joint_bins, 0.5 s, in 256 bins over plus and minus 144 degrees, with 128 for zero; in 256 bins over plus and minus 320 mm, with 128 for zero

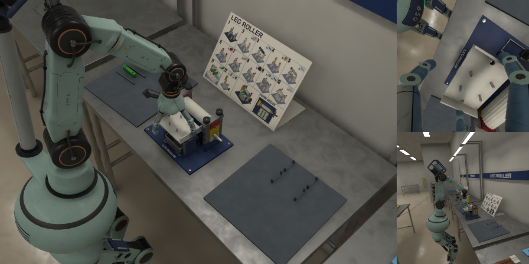R joints 12 0 127 1 49 -13, 309 -70 998, -6 0 -100, 100 0 -6, 139, tips 0 -66 150, 74 34 145, -78 37 143. Torso joints 257. Base. Camera -251 -875 2076, 43 50 -75, 76 -65 0

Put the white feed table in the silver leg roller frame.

128 130 129 128 125 128 223 128 128 128 128 128 128 128 128 128 128 128 128 128
